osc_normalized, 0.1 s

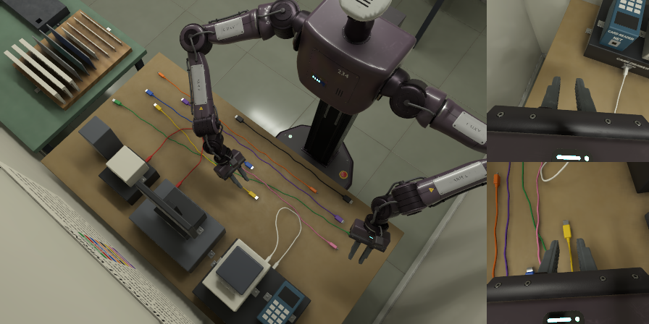R 472 -77 73, 4 65 -76, 100 -6 0, 27. L 471 392 222, 63 16 -76, 26 -97 1, 23. Base. Camera 807 233 1475, -27 -24 -93, -64 77 -1

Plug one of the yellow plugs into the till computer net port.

[0.000, 0.054, -0.051, -0.007, 0.001, 0.022, 0.51, 0.000, 0.000, 0.000, 0.000, 0.000, 0.000, 0.58, 0.000, 0.000, 0.000]
